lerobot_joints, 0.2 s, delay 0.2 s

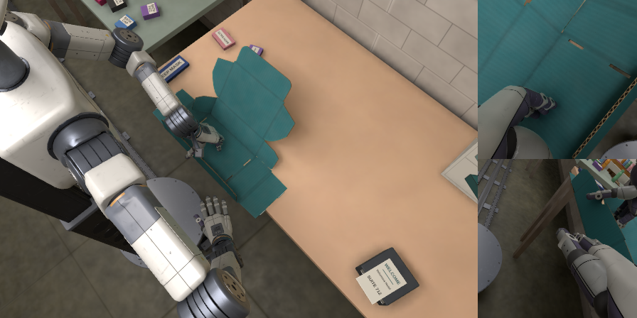R joints -14 89 -64 109 16 20 8, 165 -353 808, 4 9 -99, 37 93 10, 30, tips 56 104 74, 27 144 97, 4 153 102, -17 145 98, -40 123 85. L joints 45 1 -95 96 29 -88 82, 305 -125 838, -35 10 -93, -90 24 37, 96, tips 14 11 123, 21 -105 124, 4 -106 125, -12 -107 122, -28 -104 102. Torso joints 815. Camera 140 -618 1933, 20 33 -92, 75 -66 -7
{"right_j1.pos": -14.2, "right_j2.pos": 89.2, "right_j3.pos": -64.4, "right_j4.pos": 109.2, "right_j5.pos": 16.5, "right_j6.pos": 20.4, "right_j7.pos": 7.8, "right_grip.pos": 31, "right_thumb_x.pos": 55.5, "right_thumb_y.pos": 103.7, "right_thumb_z.pos": 74.4, "right_index_x.pos": 26.6, "right_index_y.pos": 143.6, "right_index_z.pos": 97.0, "right_middle_x.pos": 4.3, "right_middle_y.pos": 153.0, "right_middle_z.pos": 101.7, "right_ring_x.pos": -17.4, "right_ring_y.pos": 144.8, "right_ring_z.pos": 97.7, "right_little_x.pos": -39.7, "right_little_y.pos": 123.1, "right_little_z.pos": 85.0, "left_j1.pos": 45.1, "left_j2.pos": 1.3, "left_j3.pos": -95.1, "left_j4.pos": 95.9, "left_j5.pos": 29.4, "left_j6.pos": -87.8, "left_j7.pos": 82.3, "left_grip.pos": 100, "left_thumb_x.pos": 14.4, "left_thumb_y.pos": 11.3, "left_thumb_z.pos": 123.2, "left_index_x.pos": 20.8, "left_index_y.pos": -105.3, "left_index_z.pos": 124.3, "left_middle_x.pos": 3.7, "left_middle_y.pos": -106.3, "left_middle_z.pos": 124.9, "left_ring_x.pos": -12.3, "left_ring_y.pos": -107.1, "left_ring_z.pos": 121.9, "left_little_x.pos": -28.3, "left_little_y.pos": -104.4, "left_little_z.pos": 102.2, "t1.pos": 815.0}

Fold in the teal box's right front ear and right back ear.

{"right_j1.pos": -14.0, "right_j2.pos": 89.2, "right_j3.pos": -64.3, "right_j4.pos": 108.9, "right_j5.pos": 15.2, "right_j6.pos": 20.7, "right_j7.pos": 9.3, "right_grip.pos": 31, "right_thumb_x.pos": 55.4, "right_thumb_y.pos": 103.7, "right_thumb_z.pos": 75.3, "right_index_x.pos": 26.5, "right_index_y.pos": 143.0, "right_index_z.pos": 97.6, "right_middle_x.pos": 4.5, "right_middle_y.pos": 153.0, "right_middle_z.pos": 102.2, "right_ring_x.pos": -17.3, "right_ring_y.pos": 144.9, "right_ring_z.pos": 97.7, "right_little_x.pos": -39.9, "right_little_y.pos": 123.4, "right_little_z.pos": 84.6, "left_j1.pos": 44.0, "left_j2.pos": 0.4, "left_j3.pos": -94.6, "left_j4.pos": 93.6, "left_j5.pos": 31.0, "left_j6.pos": -87.4, "left_j7.pos": 82.0, "left_grip.pos": 100, "left_thumb_x.pos": 15.2, "left_thumb_y.pos": 11.1, "left_thumb_z.pos": 123.7, "left_index_x.pos": 21.0, "left_index_y.pos": -106.2, "left_index_z.pos": 124.1, "left_middle_x.pos": 5.9, "left_middle_y.pos": -125.6, "left_middle_z.pos": 120.9, "left_ring_x.pos": -12.5, "left_ring_y.pos": -107.0, "left_ring_z.pos": 121.9, "left_little_x.pos": -28.3, "left_little_y.pos": -105.1, "left_little_z.pos": 101.9, "t1.pos": 814.2}
